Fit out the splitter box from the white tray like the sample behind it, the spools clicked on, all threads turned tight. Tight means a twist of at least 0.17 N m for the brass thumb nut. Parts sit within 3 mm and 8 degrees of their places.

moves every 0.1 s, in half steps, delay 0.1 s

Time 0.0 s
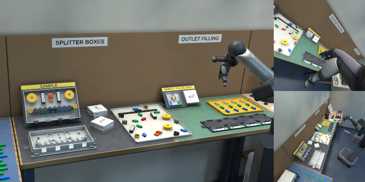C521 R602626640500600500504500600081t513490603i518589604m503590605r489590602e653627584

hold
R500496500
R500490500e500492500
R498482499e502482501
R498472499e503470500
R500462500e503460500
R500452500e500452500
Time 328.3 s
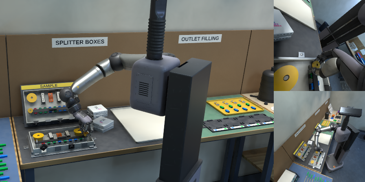C521 R449698632500600500581500441017t513524604i521554605m505555605r492536547e486622680

R501498498500644500500
R500500500500644500500
R500500500500642500500e580474554
R501498498497624500500
R501498498496588502500e526454518
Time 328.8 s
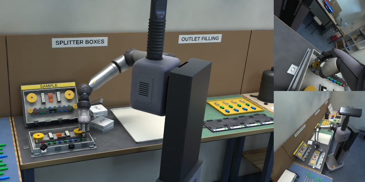C521 R449698633500600502488502401017t513524604i521554605m505555605r492536547e503617693

R500498497497558500500
R500500497500540500500
R501500496500534500500e465436480
R503500487498530499500e432404454
R503500490498530499500e394368405
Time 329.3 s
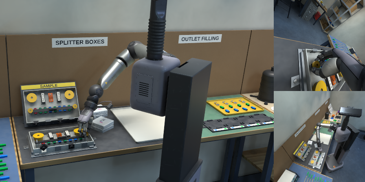C521 R449698632500600500449500414018t513524604i521554605m505554605r492536547e499604691

R501498498500530500500e390370381
R499498504503532500500i499496499m501497499
R499496504503540500500
R500498503503552500500e454460420
R500498503502552501500t502508498i499497499m500498499
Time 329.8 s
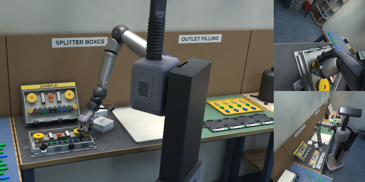C521 R449698632501600499429499430018t512523604i520553605m506554605r492536547e481585670

R500500500504536501500t499500500i500499500m499499500
R500498500503506500500t499498500i500500499m499500500
R500498497500474500500t500496500i500501500m500502500e523516544
R502498497498448499500t500496500i500503500m500503500e555540595
R504500495498434499500t501495500i500506500m500505500r500499502
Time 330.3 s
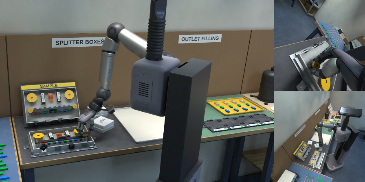C521 R449698632500600499422500437023t511520604i520554605m505556605r492536547e482586671

R500500500502430501500i500506500r500498505e616628644
R497500510505430504500t501499500m500503500r500498505e616646618
R498500516503420502500i499503500r500498505
R498498512502396501500m500501500r500499504
R500496503498376499500
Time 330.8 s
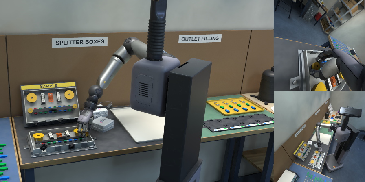C521 R449699632500600501466501406032t513517604i520561605m505561605r492534553e500612692

R498496496498364499500r500500502
R499496494498360499500
R499496494498360499500
R501496496498360499500
R501498496498360499500
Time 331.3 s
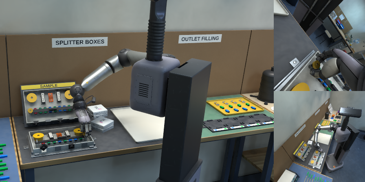C521 R449698633500600500560500420032t513517604i520562605m505561605r492533555e486619681

R501498496500360500500
R501498496500360500500
R501498498503360500500
R501498498503362500500
R501498498503362500500
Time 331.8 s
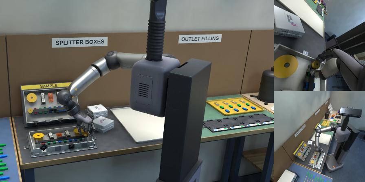C521 R449698632500600500599500512032t513517604i520562605m505561605r492533555e474617666

R500498497500362500500
R501498498501362498500
R501498498501362498500
R502498497501362498500
R502498497500362500500
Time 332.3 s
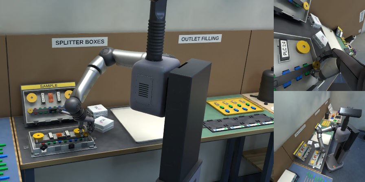C521 R449698632500600500541500591032t513517604i520562605m505561605r492533555e470609660

R504498498500362500500
R503498500500362500500
R503498500500362500500
R501498498500362500500
R501498498500360500500
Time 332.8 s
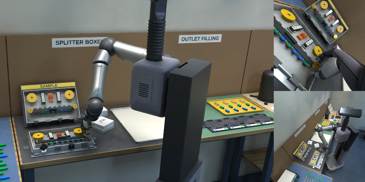C521 R449698632500600500443500582032t513517604i520562605m505561605r492533555e472597661

R501498498500360500500
R501498498500362500500e536458544
R502498497500362500500
R504498498500374500500t500505500i500496500m500495500
R503500500500394500500
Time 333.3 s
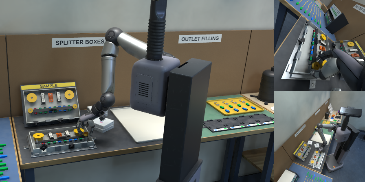C521 R449698632500600499400500505032t513517604i520562605m505561605r492533555e478589667

R502500501502426501500m500495500
R502500501502460501500t500504500i500496500m500495500
Rm500495500
R500500497500496500500t500504500i500497500m501500500
Rt500502499i501500500m500499499
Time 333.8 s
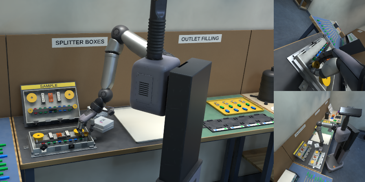C521 R449698632500600500411500454021t513522604i520556605m505555606r492533555e483588674

Rt500507498i500498499m500496498r500500499
Rt501512496i499496498m500493497r500500497
Rt501513497i499495499
Ri499495499m500493498
Rt501512497r500500498
Rr500500498
Rr500500498
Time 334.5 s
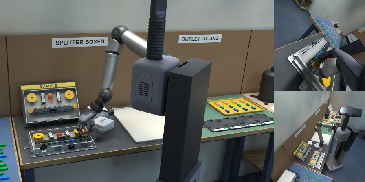C521 R449698632500600500411500454018t513524604i520555605m505555605r492534551e483588674

hold
Rr500500498
hold
R498500496500504500500
R498500496500524500500t502512496r500501499
R498500496500550500500e482500478
R498500496500584500500
R498500496500614500500t502513496r500501499
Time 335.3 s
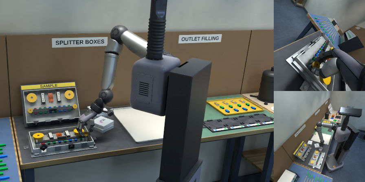C521 R449698632500600500404500471018t513523604i520554605m505554605r492534548e481588671

R500500497500632500500
R500500497501640498500
R501500496501642498500
R501500496501644498500e469556468
R501500496503644500500
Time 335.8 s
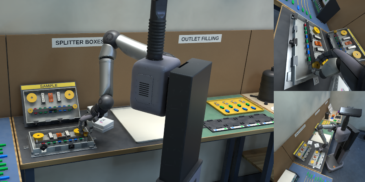C521 R449698632500600499421500562018t512523604i519554604m505554605r492535547e472595661

R501500496501644498500
R501500496501642498500t504514496i500497499r500501499
R500500497500642500500
R500500497500644500500
R500500497500644500500
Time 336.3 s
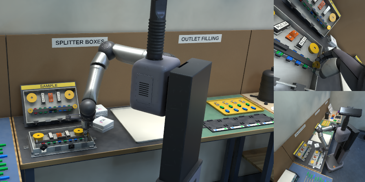C521 R449699632500600500514500599018t513524604i520555605m505555605r492536547e470608659

R500500497500644500500
R498500499500644500500
R498500499500644500500t502511497i499495499m499492497
R498500499500642500500
R500500500500642500500
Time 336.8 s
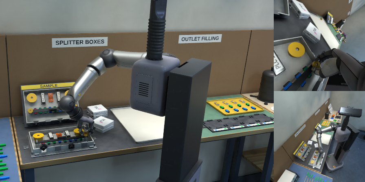C521 R449699632500600500593500536018t514525604i520556605m505555605r492536547e473616665

R500500500500640500500
R500500500500642500500
R500500500500638500500
R501498498498618499500t499512497m500494498
R501498498498592499500
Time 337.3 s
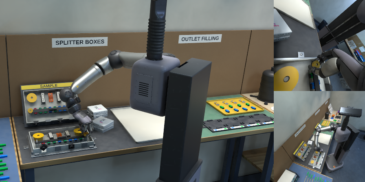C521 R449699632500600501579501439018t515524604i520556605m504554605r492536547e484618679

R501498498500556500500
R500500497
R500500497e508504506
R500500497500502500500e503506502
Re502504501
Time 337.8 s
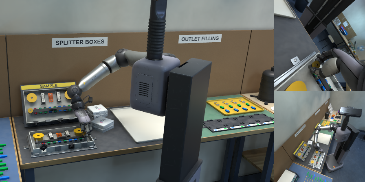C521 R449699632500600500555500416018t513524604i520555605m504554605r492536547e488619683

hold
hold
R498500496500516500500t501515495i499494498m500492497
R499500494500534500500t501519493i498491497m500490496
R499500494500558500500t501520493
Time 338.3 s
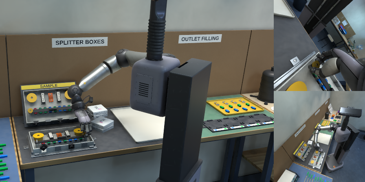C521 R449699632500600500548500412017t514524604i520555605m505553605r492536547e490619684

R500498497500576500500t501521492i499490497m500489495
R500498497500588500500m500490496
R500498497500592500500
R500500497500594500500
R500500497502592501500
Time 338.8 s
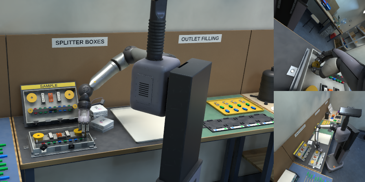C521 R449699632500600500495500400017t513525604i521554604m505553605r492536547e497616690

R498500496499584502500e503440502
R498498493499570502500
R500498490496562499500
R499498494497556500500e390362381
R497498500500552500500t508523493i498495499
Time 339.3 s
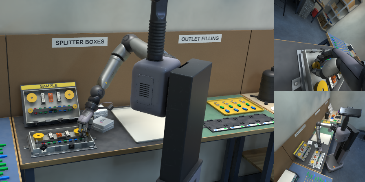C521 R450699631500600499440499420017t507522604i520550604m505553605r492536547e490594682

R496498505503540500500
R496498505504524501500t512524492
hold
Ri498492498
hold
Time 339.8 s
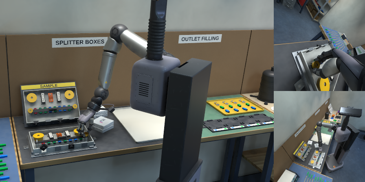C521 R449699632500600500427500431017t510524604i520554605m505553605r492536547e482586671

hold
Rt506515496i499494498m500493498e502502504
R501500496500500500500t501504499i500498499m500499499
R499500494500492500500t500499500i500501500m500501500e514512524
R499500494500482500500t500498500i500503500m500503500e528526545
R499500492498458499500t501497500i500504500m500504500
